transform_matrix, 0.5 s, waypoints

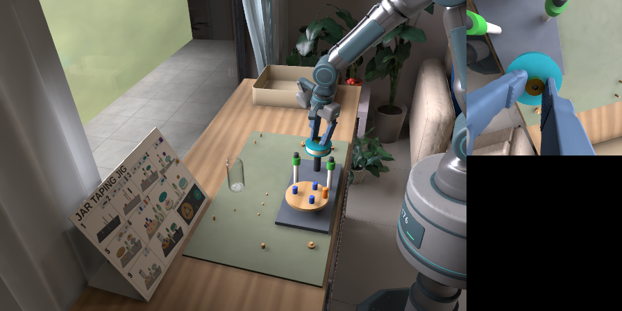R 410 -245 155, 8 -10 -99, 62 -78 13, 27. Base. Camera 677 841 856, 1 -82 -57, -100 4 -8
matrix: 0.784 0.616 0.078 0.410 0.621 -0.777 -0.104 -0.245 -0.004 0.130 -0.992 0.155; gripper: 0.027
base: 0.000 0.000 0.000

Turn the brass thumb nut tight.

matrix: 0.997 -0.074 -0.012 0.400 -0.075 -0.989 -0.128 -0.247 -0.002 0.129 -0.992 0.154; gripper: 0.015
